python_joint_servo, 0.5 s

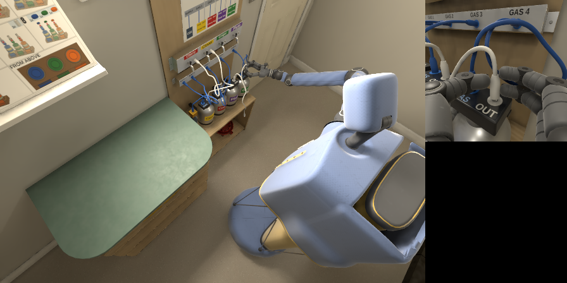R joints 39 69 -74 83 29 26 166, 878 -533 805, 83 56 -1, 56 -83 0, 13, tips 0 -20 158, 15 13 160, -15 17 160. Torso joints 641. Base. Camera 135 553 1950, 33 -35 -88, -67 -74 5
arm.servo_j([0.675, 1.211, -1.297, 1.450, 0.502, 0.448, 2.894])
arm.gripper.move(0.013)
arm.move_thumb(0.000, -0.020, 0.158)
arm.move_index(0.015, 0.013, 0.160)
arm.move_middle(-0.015, 0.017, 0.160)
torso.move(0.641)
base.move(0.000, 0.000, 0.000)

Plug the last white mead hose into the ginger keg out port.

arm.gripper.move(0.000)
arm.move_thumb(0.000, -0.013, 0.155)
arm.move_index(0.015, 0.005, 0.157)
arm.move_middle(-0.015, 0.011, 0.157)
